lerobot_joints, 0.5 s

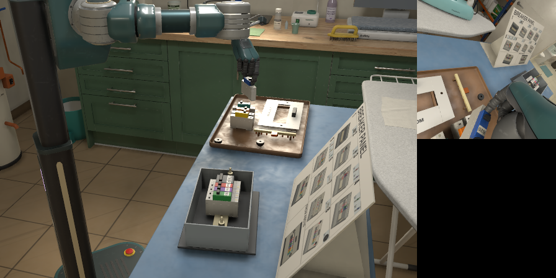R joints 89 25 -99 86 -105 114 -24, 553 -125 177, 0 1 -100, -10 -100 -1, 26, tips 15 18 124, 15 72 125, 7 45 63, -10 42 56, -22 42 51. Torso joints 796. Base. Camera -200 -1265 695, 41 78 -48, 88 -47 -1
{"j1.pos": 89.2, "j2.pos": 24.6, "j3.pos": -99.5, "j4.pos": 86.3, "j5.pos": -104.6, "j6.pos": 113.7, "j7.pos": -24.4, "grip.pos": 27, "thumb_x.pos": 14.8, "thumb_y.pos": 17.8, "thumb_z.pos": 124.5, "index_x.pos": 14.5, "index_y.pos": 72.1, "index_z.pos": 125.3, "middle_x.pos": 6.7, "middle_y.pos": 44.8, "middle_z.pos": 62.7, "ring_x.pos": -9.7, "ring_y.pos": 42.0, "ring_z.pos": 56.0, "little_x.pos": -22.0, "little_y.pos": 41.8, "little_z.pos": 51.0, "t1.pos": 796.4, "forward.pos": 0.0, "left.pos": 0.0, "turn_left.pos": 0.0}

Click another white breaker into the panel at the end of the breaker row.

{"j1.pos": 88.9, "j2.pos": 45.3, "j3.pos": -99.4, "j4.pos": 96.3, "j5.pos": -84.1, "j6.pos": 115.9, "j7.pos": 12.5, "grip.pos": 11, "thumb_x.pos": 14.8, "thumb_y.pos": 35.8, "thumb_z.pos": 121.5, "index_x.pos": 17.0, "index_y.pos": 54.1, "index_z.pos": 121.2, "middle_x.pos": 6.8, "middle_y.pos": 44.8, "middle_z.pos": 62.7, "ring_x.pos": -10.7, "ring_y.pos": 43.0, "ring_z.pos": 56.0, "little_x.pos": -21.6, "little_y.pos": 41.8, "little_z.pos": 50.9, "t1.pos": 796.5, "forward.pos": 0.1, "left.pos": 0.0, "turn_left.pos": 0.0}
